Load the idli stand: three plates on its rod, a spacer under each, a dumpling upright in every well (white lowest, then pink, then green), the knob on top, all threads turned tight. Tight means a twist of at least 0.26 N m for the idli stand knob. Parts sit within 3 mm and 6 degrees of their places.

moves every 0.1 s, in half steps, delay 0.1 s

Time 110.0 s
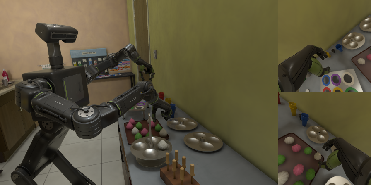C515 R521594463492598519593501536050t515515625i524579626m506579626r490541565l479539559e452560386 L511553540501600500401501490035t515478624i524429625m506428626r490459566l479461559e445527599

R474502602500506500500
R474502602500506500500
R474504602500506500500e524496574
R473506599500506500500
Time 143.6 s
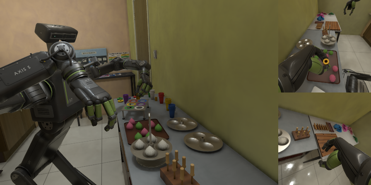C515 R469554366499600500583501445042t515518624i524576625m507575625r490540566l478539559e385532344 L496570501450581470448499585016t515470625i523438625m506439626r490457556l478458551e456531594

L518480393e562470435
L518480393498496499500e559470428
L517480395498496499500e554466421
L517480395
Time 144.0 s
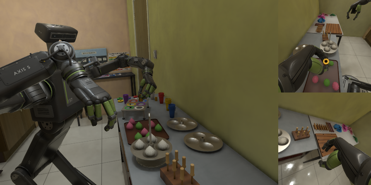C515 R469554366499600500583501445042t515518624i524576625m507575625r490540566l478539559e385532344 L500566477451581468445500584016t515470625i523438625m506439626r490457556l478458551e470525579

L517478395500496500500
L517478395500496500500
L517478395498496499500e534478405
L517480395498496499500e527478401
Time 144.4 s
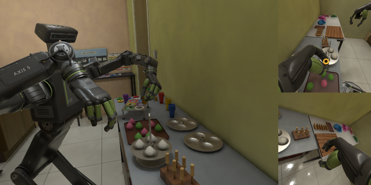C515 R469554366499600500583501445042t515518624i524576625m507575625r490540566l478539559e385532344 L504562454451581467444499583016t515470625i523438625m506439626r490457556l478458551e480519561

L517480395499496497500
L514480398499496497500
L513480404498496499500
L512482420
